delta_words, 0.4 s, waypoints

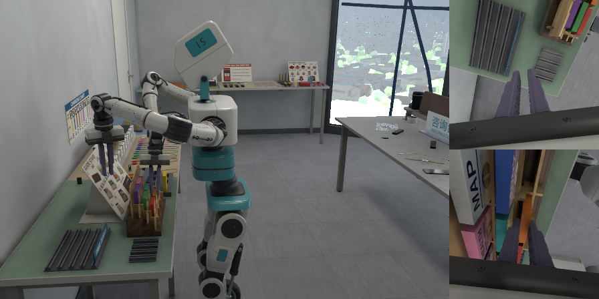R -310 734 1663, -1 94 -33, 100 4 8, 15. L -433 541 1412, -1 100 1, 86 1 50, 14. Base. Camera 864, 0 31 95, 100 0 0

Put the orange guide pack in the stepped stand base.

R right 0 tipaway 0 open 15 L right 0 B500500500
